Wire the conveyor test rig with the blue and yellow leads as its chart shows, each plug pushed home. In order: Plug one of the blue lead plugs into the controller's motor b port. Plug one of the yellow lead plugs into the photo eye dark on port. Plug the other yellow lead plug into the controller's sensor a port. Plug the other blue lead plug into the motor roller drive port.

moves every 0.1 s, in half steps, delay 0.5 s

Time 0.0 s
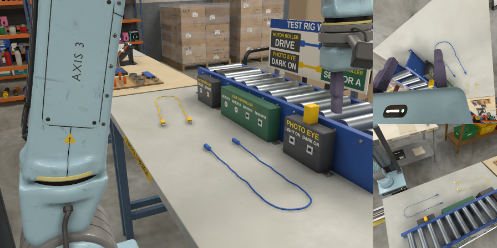C521 R554542374504600496400504497072e477475349

hold
B500502503
B500508513
B500516525
B500525538
B501532548
B503539558
B505543565
B507548572
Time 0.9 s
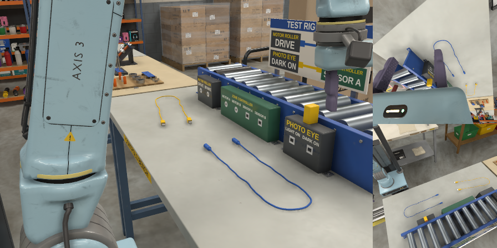C521 R551542381504600497400504493072e475475354

B509549575
B513550577
B516549576
B518546573
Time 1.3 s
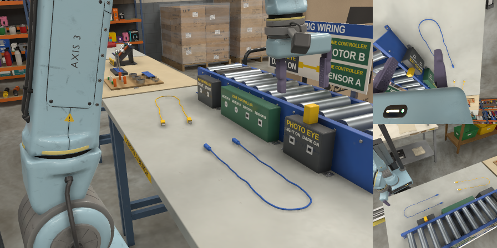C521 R539542409505600497402504479072e469475368

B519541567
B519535560
B517529551
B514523542
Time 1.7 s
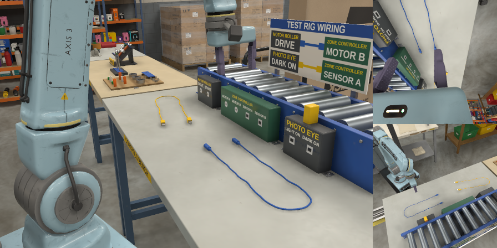C521 R515542451505600498410504457072e456475394

B512515531
B507508518
hold
hold
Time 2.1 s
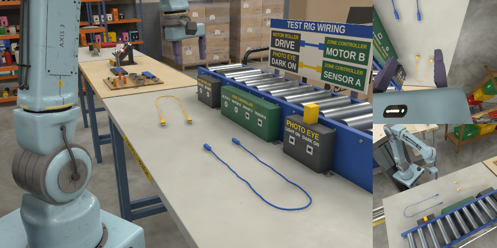C521 R491542484506600499420504440072e443475418

hold
hold
hold
hold
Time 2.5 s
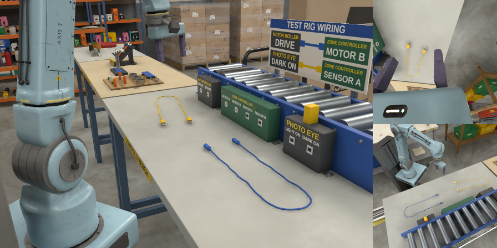C521 R480542497506600500425504434072e437475428

E496500
E477502
E447504
E413507
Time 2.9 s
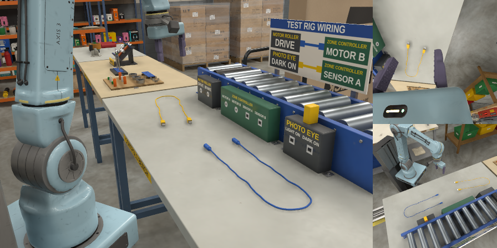C521 R481542496506600500425504434072e437475428

E389509
E379509
E387508
E412507
E447504
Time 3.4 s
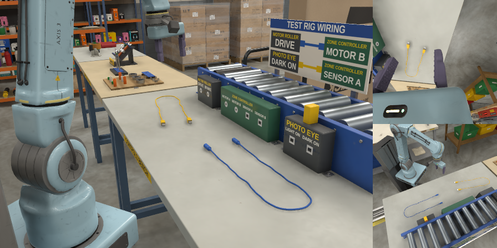C521 R481542496506600500425504434072e437475428

hold
hold
hold
hold
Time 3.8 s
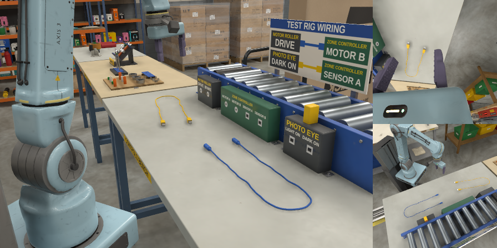C521 R481542496506600500425504434072e437475428

hold
hold
R509516496505502503460
R520538494510506506460
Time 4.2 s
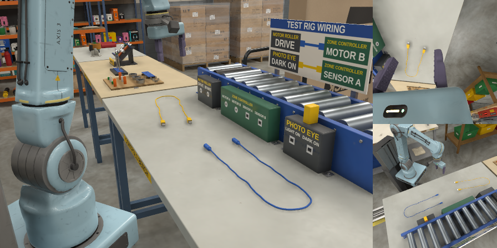C521 R481542496506600500425504434072e437475428

R535564489518510509460
R544584487523514512500
R550594484525516516500
R553596484525516516500
R553596484525516516500
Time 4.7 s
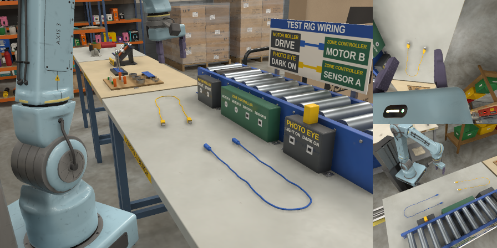C521 R482544496504600502424505435066e437475428

R552596485526516519500
R555596485526514519500
R552594485524514518500
R547586485522514518500
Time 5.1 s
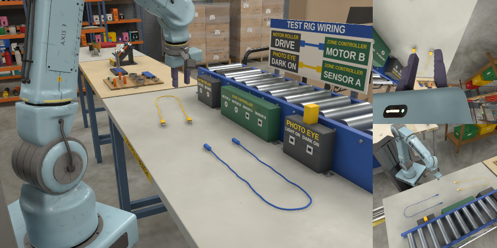C521 R492563493495598519417507444030e442476430

R544578487522512518500
R531556491516508512500
R518536495509506508500
R508516498
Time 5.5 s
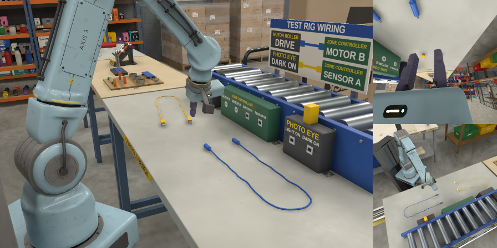C521 R503583489486591538411505455030e458481436

R503504499502500501500
hold
hold
R497510505
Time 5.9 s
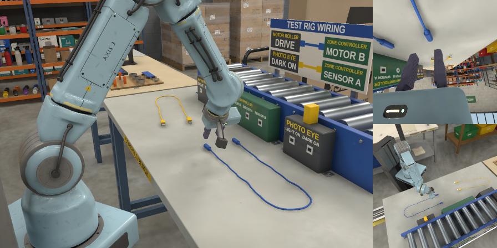C521 R511598487480584551407500463030e477491436

R494520513500502500500
R493528519
R492530521
R492530521
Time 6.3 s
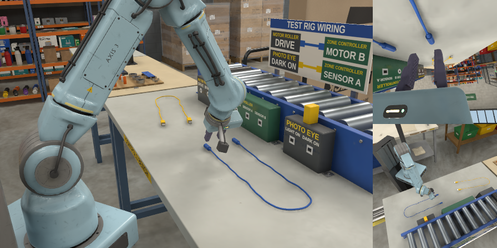C521 R512599487479583552407500463030e480492436

R494524517e509514520
R497518512
R499514509
hold
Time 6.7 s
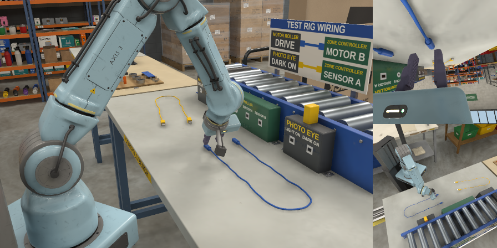C521 R511604489480583552407500464030e482494438

R499502502
R499498502500500500470
R500500500
hold
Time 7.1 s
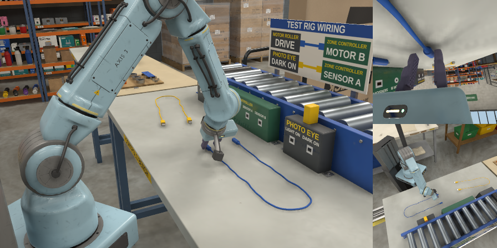C521 R510609493480583552407500464030e484497442

hold
hold
hold
hold
